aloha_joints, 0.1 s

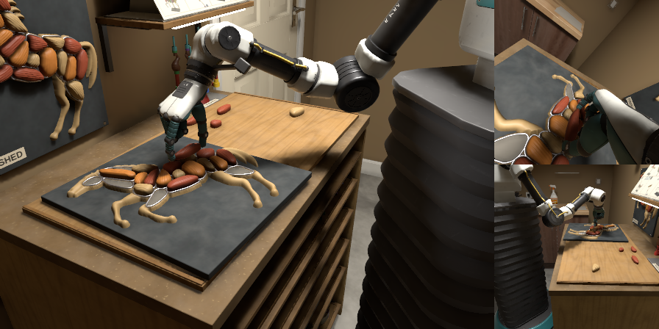R joints 16 21 101 41 -85 -28, 496 -273 93, -1 0 -100, 81 59 0, 46, tips 15 5 124, 15 88 125, 6 44 65, -10 42 57, -22 41 52. Torso joints 443. Base. Camera 526 513 471, -17 -86 -47, -98 20 -1
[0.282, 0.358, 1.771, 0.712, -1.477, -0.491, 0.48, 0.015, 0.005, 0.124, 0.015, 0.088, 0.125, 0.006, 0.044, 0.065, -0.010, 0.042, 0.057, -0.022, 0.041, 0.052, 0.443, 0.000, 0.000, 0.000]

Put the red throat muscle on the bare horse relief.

[0.342, 0.222, 1.692, 0.404, -1.410, -0.264, 0.33, 0.016, 0.012, 0.124, 0.015, 0.082, 0.126, 0.006, 0.044, 0.065, -0.011, 0.043, 0.057, -0.021, 0.041, 0.052, 0.443, 0.000, 0.000, 0.000]
